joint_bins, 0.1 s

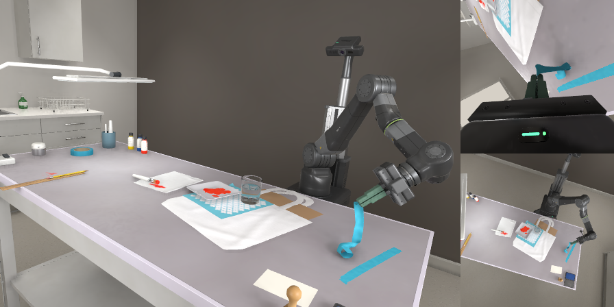R joints -53 49 69 -49 85 43, 568 321 143, 47 -63 -62, -21 60 -77, 2. Torso joints 453. Camera 1458 490 450, -79 -57 -23, -59 80 7

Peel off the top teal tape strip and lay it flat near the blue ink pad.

130 128 123 126 131 131 0 128
